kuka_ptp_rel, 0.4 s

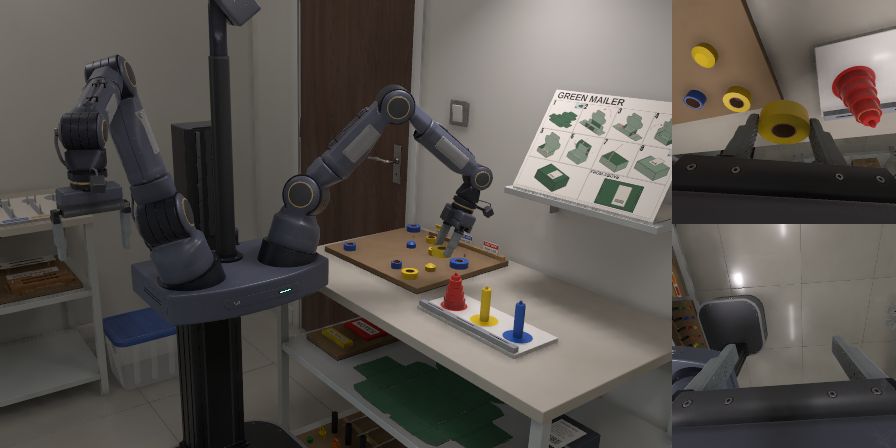R joints 33 -10 3 102 -17 78 -28, 281 -428 326, 0 0 -100, 0 -100 0, 110. L joints 38 28 -27 86 6 74 6, 266 528 132, -14 -37 -92, 94 -35 -1, 57. Torso joints 540. Base. Camera 1526 -768 754, -77 56 -30, 59 81 1

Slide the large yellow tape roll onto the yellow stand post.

L: PTP_REL {A1 -8.33, A2 8.32, A3 3.80, A4 -13.72, A5 0.84, A6 6.95, A7 9.34}
L: GRIP(46.8)
